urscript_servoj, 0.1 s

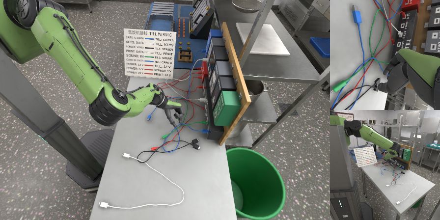R joints -40 62 104 -60 37, 256 -569 913, -32 -64 -70, 95 -21 -24, 14, tips 15 26 125, 15 67 125, 7 43 74, -10 40 66. Torso joints 849. Base. Camera -178 -756 1628, 52 31 -79, 54 -84 2
servoj([-0.7019, 1.0889, 1.8179, -1.0449, 0.6472])
rq_move(218)
set_thumb([0.015, 0.026, 0.125])
set_index([0.015, 0.067, 0.125])
set_middle([0.007, 0.043, 0.074])
set_ring([-0.010, 0.040, 0.066])
set_torso([0.849])
set_base([0.000, 0.000, 0.0000])

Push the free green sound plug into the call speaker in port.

servoj([-0.6200, 1.0140, 1.8012, -1.2043, 0.7133])
rq_move(219)
set_thumb([0.015, 0.027, 0.124])
set_ring([-0.010, 0.040, 0.065])
set_base([0.000, 0.000, 0.0004])
